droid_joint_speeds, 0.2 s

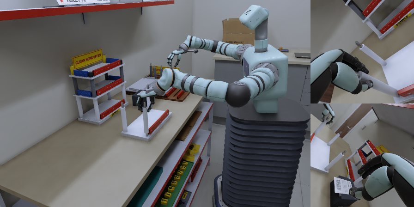R joints 70 73 -42 116 92 -52 34, 527 -132 1126, 30 29 -91, 65 64 41, 32, tips 13 17 104, 18 62 105, 3 61 105. L joints 65 82 -50 98 83 -66 57, 598 367 1044, 16 3 -99, -99 1 -16, 15, tips 13 -25 104, 18 -51 105, 3 -54 106. Torso joints 244. Base. Camera 348 1325 1507, 19 -90 -40, -98 -19 -5

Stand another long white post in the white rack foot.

[0.00, 0.00, 0.00, 0.00, 0.00, 0.00, 0.00, 0.60, 0.000, 0.000, 0.000, 0.000, 0.000, 0.000, 0.000, 0.000, 0.000, -0.05, -0.01, -0.01, 0.03, -0.08, 0.04, 0.04, 1.00, 0.002, -0.008, -0.005, 0.001, 0.004, -0.005, 0.000, 0.000, 0.000, 0.000, 0.000, 0.000, 0.00]
